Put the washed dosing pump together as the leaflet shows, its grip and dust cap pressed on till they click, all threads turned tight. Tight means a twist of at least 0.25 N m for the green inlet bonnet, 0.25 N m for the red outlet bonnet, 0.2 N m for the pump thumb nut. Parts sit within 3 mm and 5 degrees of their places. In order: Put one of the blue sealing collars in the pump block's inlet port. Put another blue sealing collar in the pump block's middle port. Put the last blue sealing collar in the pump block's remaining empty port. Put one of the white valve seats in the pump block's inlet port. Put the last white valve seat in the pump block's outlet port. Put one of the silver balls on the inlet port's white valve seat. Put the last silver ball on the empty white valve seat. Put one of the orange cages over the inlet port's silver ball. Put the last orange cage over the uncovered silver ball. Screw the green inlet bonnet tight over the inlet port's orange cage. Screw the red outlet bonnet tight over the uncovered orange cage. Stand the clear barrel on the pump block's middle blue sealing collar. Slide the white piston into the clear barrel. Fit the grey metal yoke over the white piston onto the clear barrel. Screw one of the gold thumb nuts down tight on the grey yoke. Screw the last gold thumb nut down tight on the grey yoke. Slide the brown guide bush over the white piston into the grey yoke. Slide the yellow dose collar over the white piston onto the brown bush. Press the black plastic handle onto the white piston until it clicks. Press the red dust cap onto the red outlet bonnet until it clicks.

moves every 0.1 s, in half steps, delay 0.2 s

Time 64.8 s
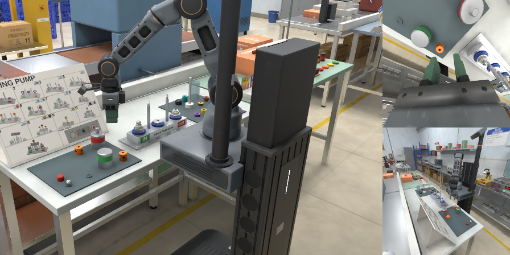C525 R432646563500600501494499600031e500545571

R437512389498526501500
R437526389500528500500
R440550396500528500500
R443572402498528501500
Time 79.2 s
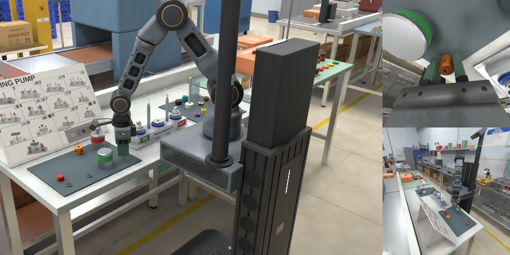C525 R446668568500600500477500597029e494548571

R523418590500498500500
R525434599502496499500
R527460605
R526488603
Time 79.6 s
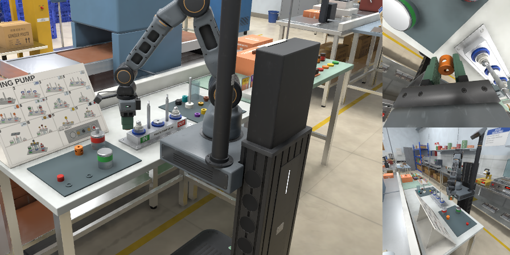C525 R450652583499600499476500597029e511541578

R520522584
R514542561502498499500
R507544533
R503534513
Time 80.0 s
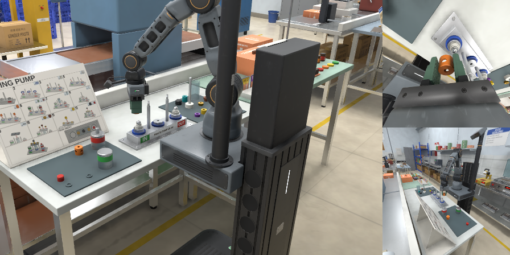C525 R455651603500600500475500597029e510542583

R501518502
R500506500
hold
hold
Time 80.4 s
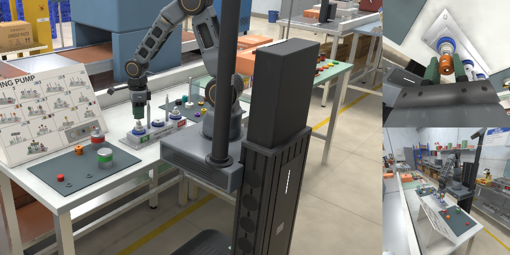C525 R455657606500600500474500597029e507543585

hold
R500506500
R500512500
R500514500
R501514502
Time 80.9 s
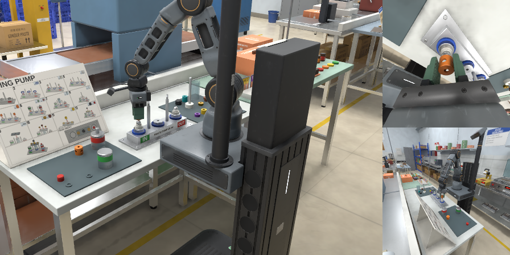C525 R455658606500600500474500597029e506544586

R501520502
R500526500
R500524500
R500518500
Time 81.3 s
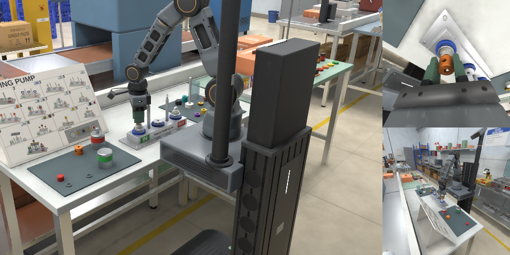C525 R455663606500600500474500597029e503545587

hold
R500502500
hold
hold
R500502500500500500510
R500502500500500500508
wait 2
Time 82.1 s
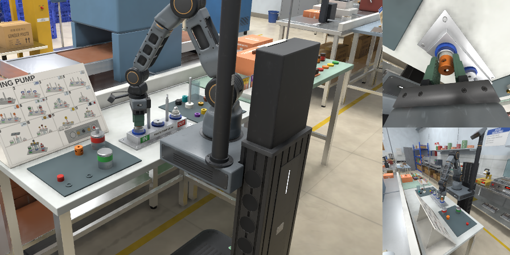C525 R455665606500600500474500597029e501546588

hold
hold
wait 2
R500480500
R500458500
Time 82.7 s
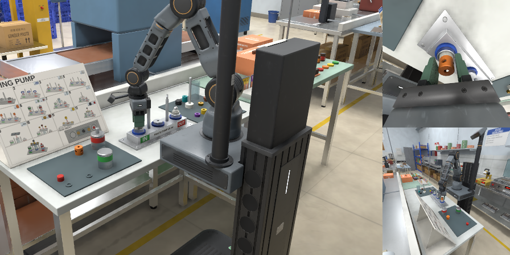C525 R455665606500600500474500597037e501546588

R500432500
R496414498500500500505
R484424490500498500500
R464448478
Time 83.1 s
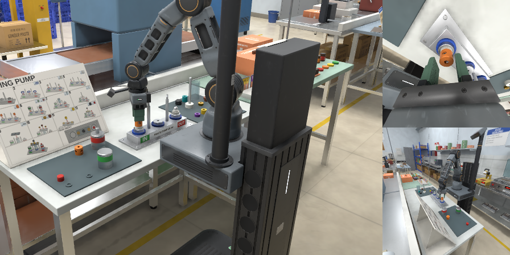C525 R455654606500600500474499597037e511542584

R434474461500496500500
R413492448500496500500
R401500439
R394504437
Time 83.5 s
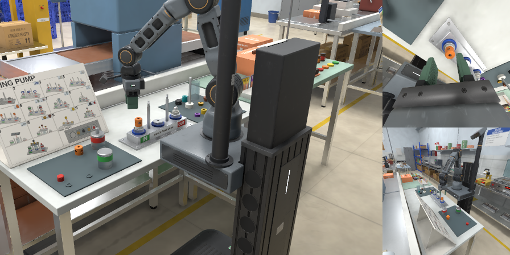C525 R443644598500600501472499596042e508542581

R393512436
R394524434498502501500
R399548438498504501500
R407572444498506501500
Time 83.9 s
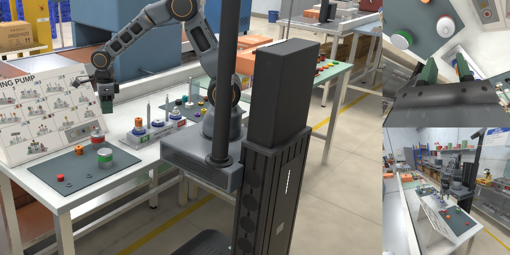C525 R423646586500600501472499596042e491551578

R430586459498506501500
R456586474
R479568487
R493544498
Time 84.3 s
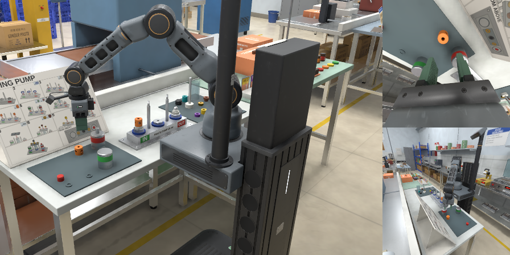C525 R406661575500600500475500597042e475565574

R500522500
R501508502
hold
hold
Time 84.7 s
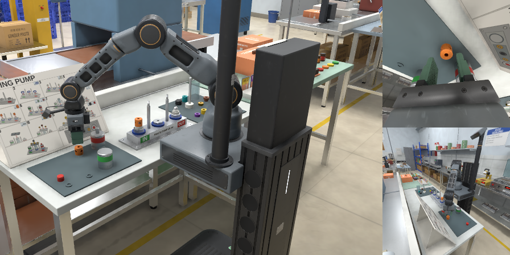C525 R404669574500600500475500597042e472569574

hold
R500510500
R500524500
R501538502
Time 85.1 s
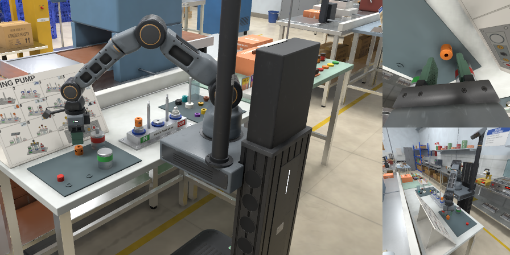C525 R404670574500600500475500597042e472569574

R501548502
R500542500
R500530500
R500514500
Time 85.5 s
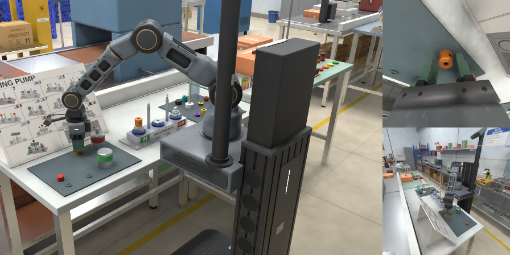C525 R404679574500600500475500597042e468574574

hold
hold
R500498500500502500483
hold
hold
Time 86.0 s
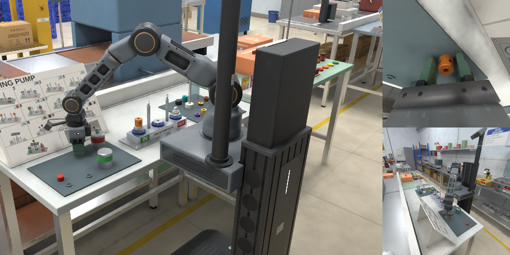C525 R404681574500600500475500597042e468575574

hold
hold
hold
hold
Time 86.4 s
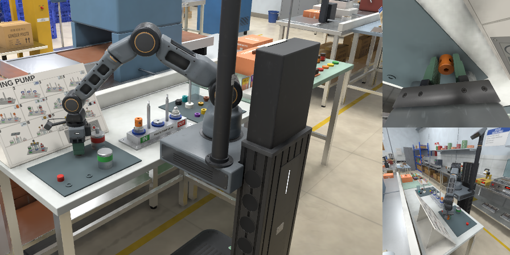C525 R404681574500600500476500597029e468575574

R500500500500500500495
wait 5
R500482500
R500458500
R501426502
R504402505500498500500
R517388514500496500500
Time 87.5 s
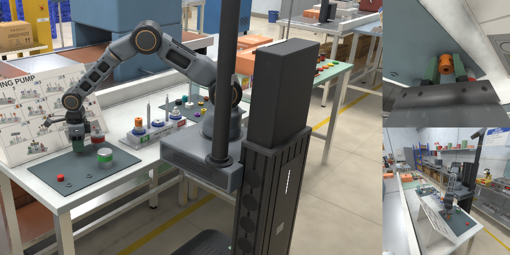C525 R404674574500600500476500597029e471570574

R536388528502496499500
R557392544502494499500
R573400557499490498500
R582406565499490498500
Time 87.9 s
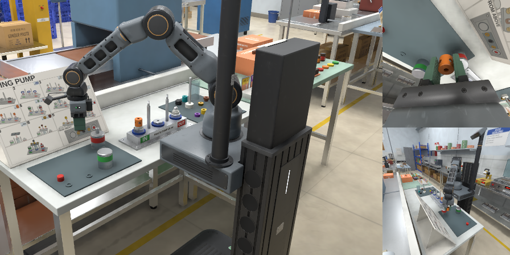C525 R409651578499600500473499596029e485555576

R584414568502492499500
R591434573502494499500
R598458578500494497500
R600480581
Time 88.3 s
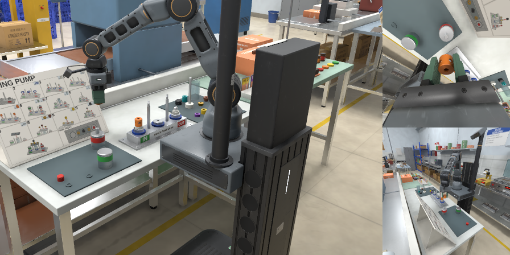C525 R427631592499600500467499594029e505543580

R600494581
R600500581
R601502582500504500500
R600502581500506500500
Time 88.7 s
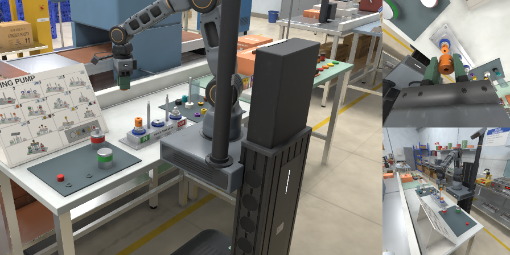C525 R448627610500600500465500594029e520539581

R600502581502508499500
R600502581502510499500
R599504582502510499500
R594518576502510499500
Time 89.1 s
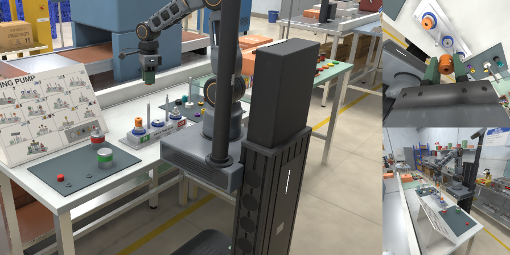C525 R470627627499600500470500595029e529538580

R584538568500510497500
R558568548500508497500
R533590530
R516598513
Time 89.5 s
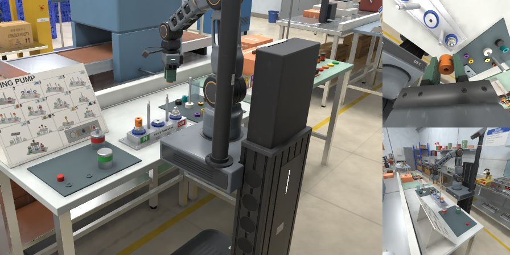C525 R488633642499600500477500597029e528538585

R507594505
R500570500
R500544500
R500522500
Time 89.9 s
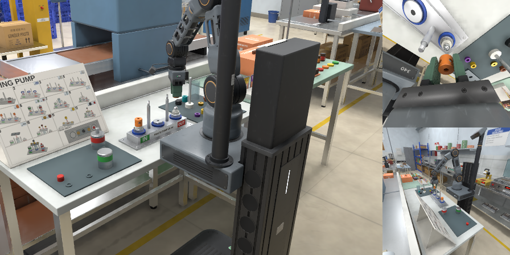C525 R491653645500600500478500597029e521542596

hold
hold
hold
hold
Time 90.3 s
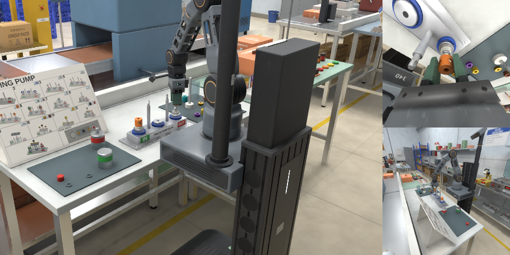C525 R491657645500600500478500597029e520542598

R500506500
R500512500
R500514500
R500516500
R500522500
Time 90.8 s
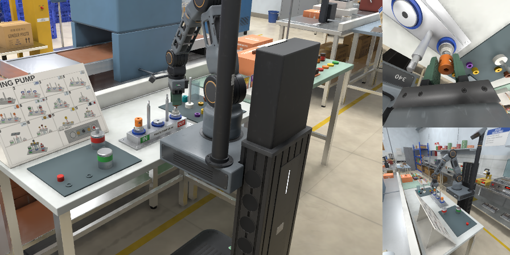C525 R491658645500600500478500597029e519543600

R500526500
R500524500
R500516500
R500508500
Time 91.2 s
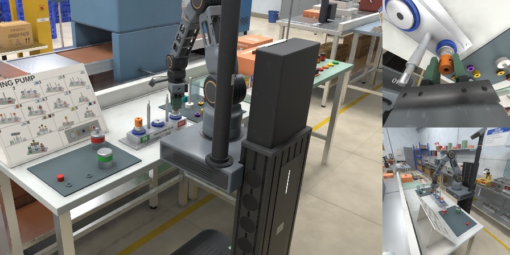C525 R491664645500600500478500597029e517545603

hold
hold
R500500500500500500510
R500500500500500500508
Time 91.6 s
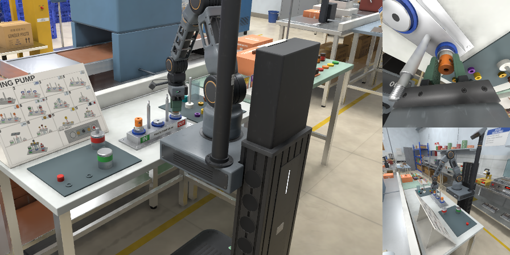C525 R491665645500600500478500597029e516545604

hold
hold
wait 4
R500482500
R500460500
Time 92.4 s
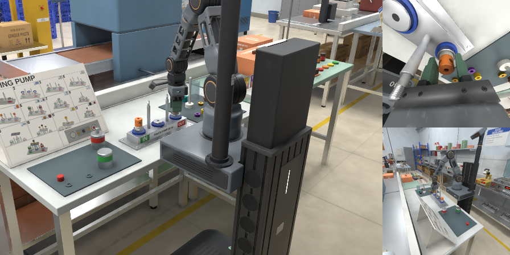C525 R491665645500600500478500597037e516545604

R500430500
R499406498
R498394494
R494394489500498500527
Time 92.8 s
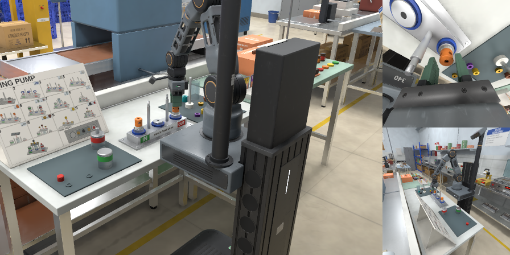C525 R491653645500600500478500598037e522541594

R479410471500492500500
R464432447500484500500
R449462423500474500500
R438488403499468498500
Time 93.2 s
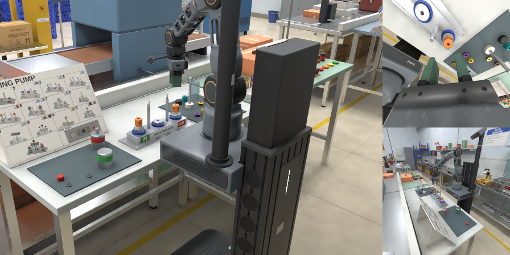C525 R487631638500600501472499596051e530538580

R433500397499464498500
R430502397498462501500
R432502395498460501500
R429502392498460501500
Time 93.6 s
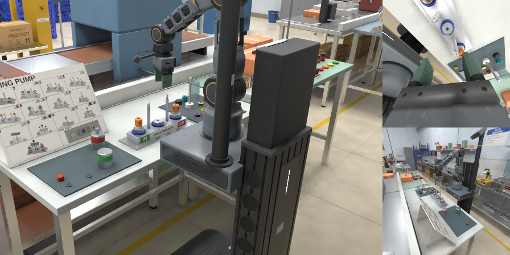C525 R475629620500600501452499588064e534537575

R429502392498462501500
R432502395497464500500
R432508395497466500500
R432520395500468500500
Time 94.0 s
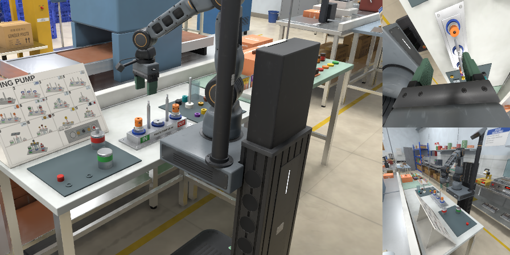C525 R460629597500600501429499570064e529537576

R432542395500470500500
R434562399498474501500
R437580404498478501500
R442588411498482501500
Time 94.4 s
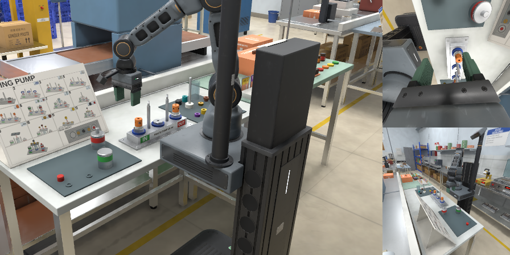C525 R446635575501600501415500553064e514540574

R449592423498486501500
R459590438498488501500
R474570462
R489544483
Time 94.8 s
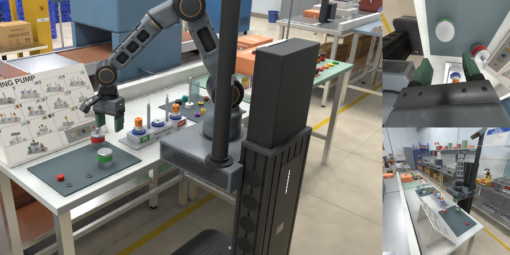C525 R435653557500600501409500542064e495549567

R498522494498498501500
hold
hold
hold
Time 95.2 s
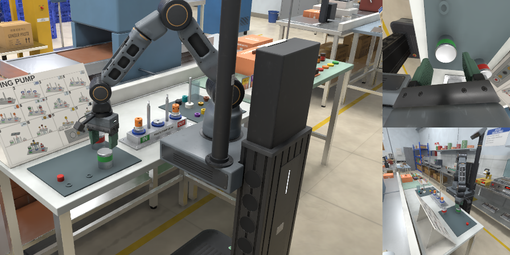C525 R432662553500600500408500539064e490552565

hold
R501516502
R501532502
R501540502
R500538500
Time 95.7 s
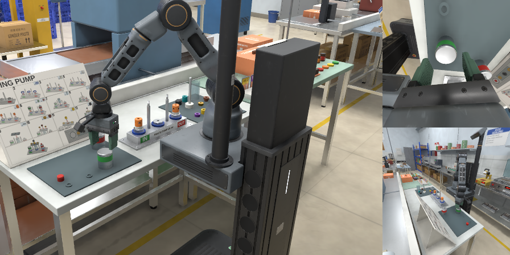C525 R432664553500600500408500539064e489553565

R500522500
R500506500
hold
R500500500500500500476
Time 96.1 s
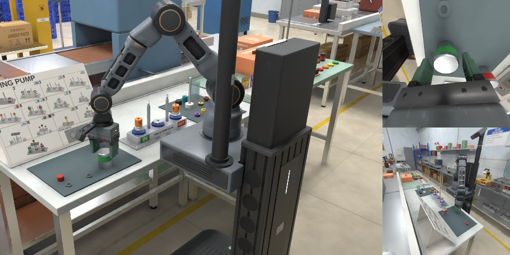C525 R432670553500600500408500539064e486555564

R500500500
hold
hold
hold
hold
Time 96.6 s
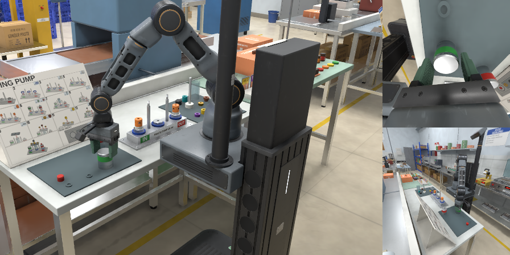C525 R432670553500600500408500539051e486555564

hold
hold
R500484500
R501464502
R505432509500494500500
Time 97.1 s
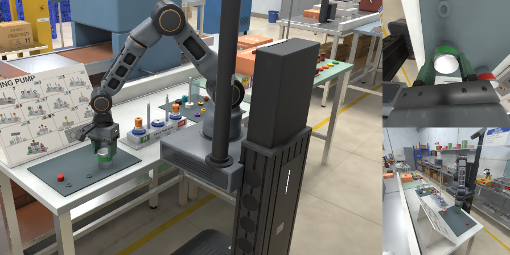C525 R432669553500600500408500539051e486555564

R509406521500484500500
R517394540500468500500
R527396558500454500500
R534402573500442500500
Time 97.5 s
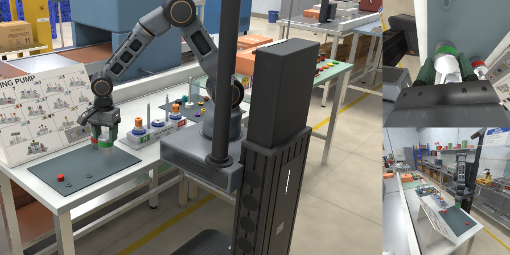C525 R434652558500600500404500527051e498547568

R536412582500436500500
R537438583502436499500
R540464586502434499500
R541486588500434500500
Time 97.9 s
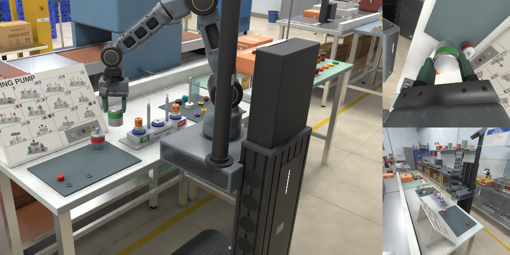C525 R442634575500600500401500483051e515540574

R540496589500436500500
R538504588503438500500
R537514583503440500500
R532534570500452500500
